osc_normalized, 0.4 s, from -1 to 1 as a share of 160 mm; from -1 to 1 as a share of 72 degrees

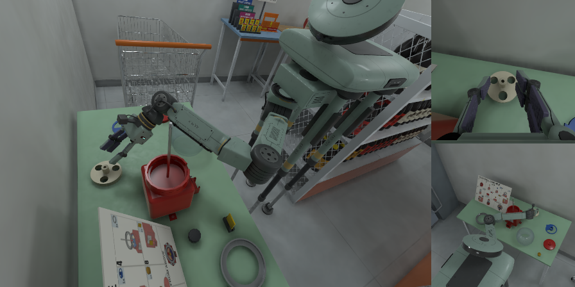R 889 -10 905, 75 14 -64, 20 -98 1, 50. Base. Camera 847 467 1462, -42 -56 -72, -89 41 21

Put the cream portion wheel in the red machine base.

[0.042, 0.018, -0.056, 0.007, -0.014, 0.027, 0.16, 0.000, 0.000, 0.000]
